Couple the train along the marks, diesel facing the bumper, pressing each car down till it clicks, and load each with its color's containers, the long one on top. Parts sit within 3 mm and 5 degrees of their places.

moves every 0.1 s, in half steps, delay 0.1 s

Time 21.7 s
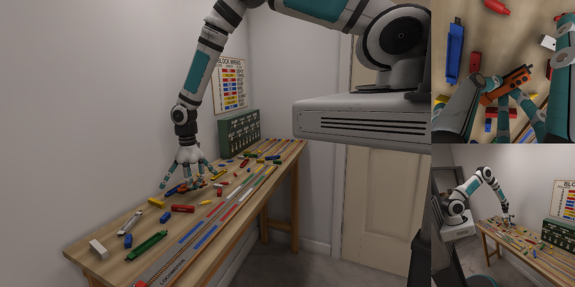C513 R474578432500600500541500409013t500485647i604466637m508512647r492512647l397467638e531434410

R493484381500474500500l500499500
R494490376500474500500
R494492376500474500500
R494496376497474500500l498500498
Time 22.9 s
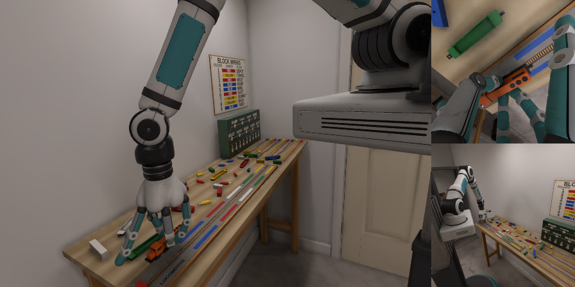C513 R469576356500600501583500444013t500486647i602467638m508512647r492512647l400468640e528430368

R501518477498494501500
hold
hold
Rm499496497r502495497
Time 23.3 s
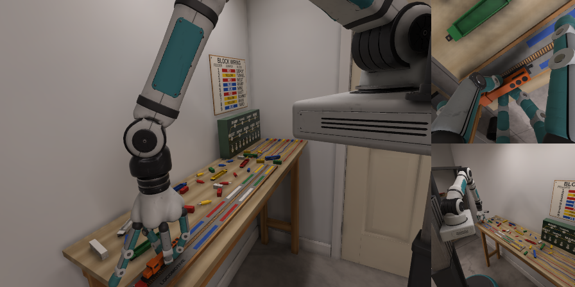C513 R469579351500600500585500447013t500486647i602467638m508512647r492512647l400468640e527433364

hold
R501500502
R502502503498500501500
R502504506496500501500
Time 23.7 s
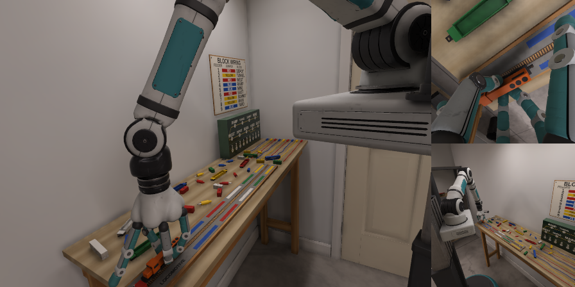C513 R469579351500600500585500447013t500485647i602467638m509512646r492512647l400468640e527433364

R502506503
R503506500
R502504499
R503504500
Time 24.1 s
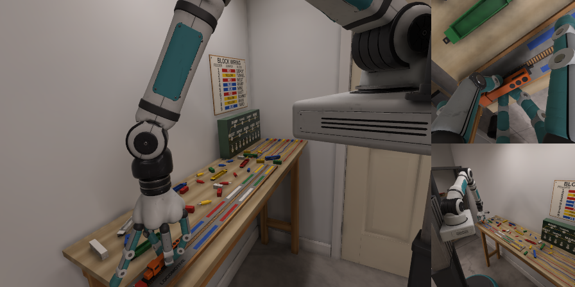C513 R469581351500600498585499447013t500485647i602467638m509512646r492512647l400468640e526434364

R503504500
R503504500t500504498m499497499r501497498l497499498
Rt500501500m500499500r500499500l499500500
Rt500499500m500501500r500501500
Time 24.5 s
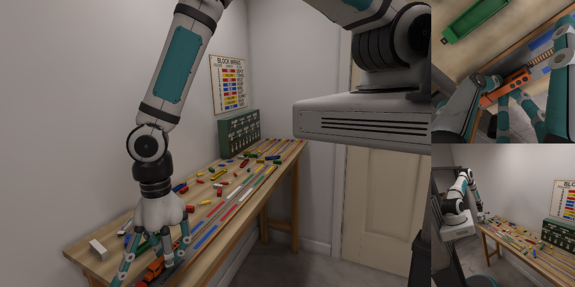C513 R469582351500600498585499447014t500485647i602467638m509512647r492512647l399468640e525435364

Rm501501500r500501500
Rt500499500r499501500l501500501
Rt500498500m501501500
Rt500495500m503503500r497503500
Rl501500500
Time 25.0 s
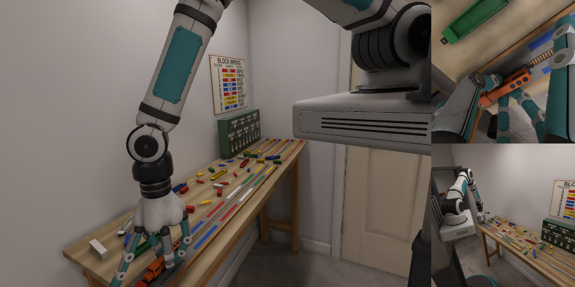C513 R469582351500600498585499447017t500484647i602467638m510513647r491513647l400468640e525435364

Ri505498496m502502500l493498495
Rt500500499i508498494m500501500l491497493
Ri507498494l491497493
Ri505499496l490497492
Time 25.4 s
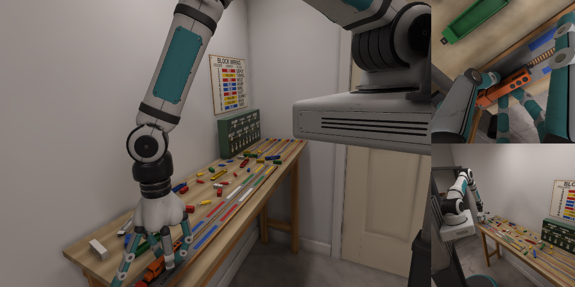C513 R469582351500600498585499447024t500480647i606465635m512516647r489516647l398467639e525435364

Ri504499496l491497492
hold
Ri504498496l494498495
R503492500i502499498l496499496
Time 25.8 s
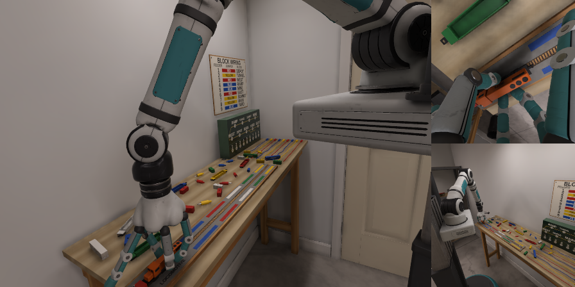C513 R469582351500600498585499447024t500480646i609465633m511516647r489516647l391465633e525435364

R504476502500502500500l496499496
R506464515500516500500t500497500i504499496m502502500r498502499l498499498
R510470542500546500500i504499496
R512480565500572500500
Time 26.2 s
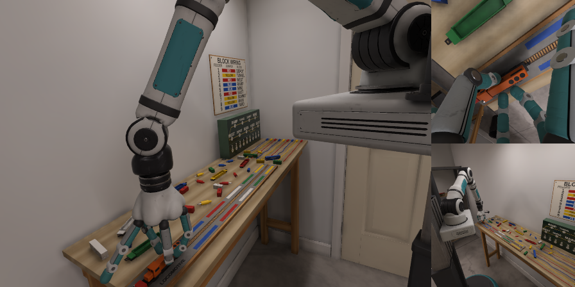C513 R469578352499600498582499443024t500480646i609465633m512516646r488516647l387464629e527432365

R510490579500586497500i503499497r499501500
R505492585500590497500
R503496589500590497500
R501496590502590499500
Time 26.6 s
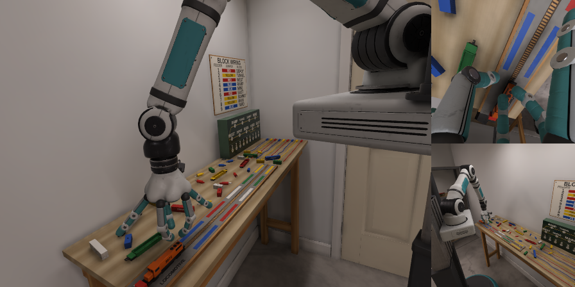C513 R470576368500600498537499407029t500478646i610465632m513518647r487518646l387463629e528428374

R498496590502588499500
R497496591502586499500
R493498593502586499500
R491498593500586500500
